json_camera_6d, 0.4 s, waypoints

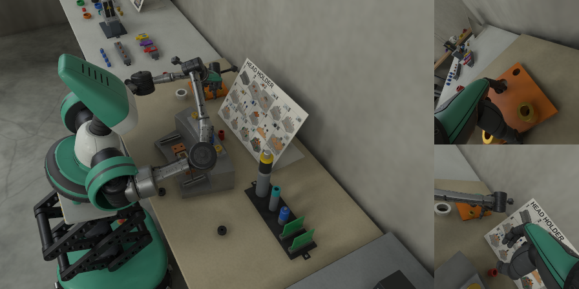R -37 -212 1474, 0 68 74, 60 -59 54, 36, tips 15 21 124, 24 72 125, 6 72 125, -10 40 66, -22 39 60. L -31 -274 1809, 0 67 75, 35 70 -62, 96, tips 15 10 123, 24 -102 125, 6 -104 125, -10 -41 66, -21 -39 59. Base. Camera 1168, -1 -67 -74
{"right": {"position": [-0.037, -0.212, 1.474], "rotation": [-0.801, -0.443, 0.402, 0.598, -0.589, 0.544], "gripper": 0.036, "thumb": [0.015, 0.021, 0.124], "index": [0.024, 0.072, 0.125], "middle": [0.006, 0.072, 0.125], "ring": [-0.010, 0.040, 0.066], "little": [-0.022, 0.039, 0.060]}, "left": {"position": [-0.031, -0.274, 1.809], "rotation": [0.937, -0.262, 0.229, 0.348, 0.699, -0.625], "gripper": 0.096, "thumb": [0.015, 0.010, 0.123], "index": [0.024, -0.102, 0.125], "middle": [0.006, -0.104, 0.125], "ring": [-0.010, -0.041, 0.066], "little": [-0.021, -0.039, 0.059]}, "base": [0.000, 0.000, 0.000]}

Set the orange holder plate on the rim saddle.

{"right": {"position": [-0.037, -0.212, 1.475], "rotation": [-0.801, -0.443, 0.402, 0.598, -0.589, 0.544], "gripper": 0.036, "thumb": [0.015, 0.021, 0.124], "index": [0.024, 0.072, 0.125], "middle": [0.006, 0.073, 0.125], "ring": [-0.010, 0.040, 0.065], "little": [-0.021, 0.039, 0.059]}, "left": {"position": [-0.031, -0.272, 1.811], "rotation": [0.937, -0.262, 0.230, 0.349, 0.699, -0.624], "gripper": 0.078, "thumb": [0.016, -0.017, 0.126], "index": [0.023, -0.089, 0.127], "middle": [0.006, -0.093, 0.126], "ring": [-0.010, -0.041, 0.064], "little": [-0.021, -0.040, 0.058]}, "base": [0.000, 0.000, 0.000]}
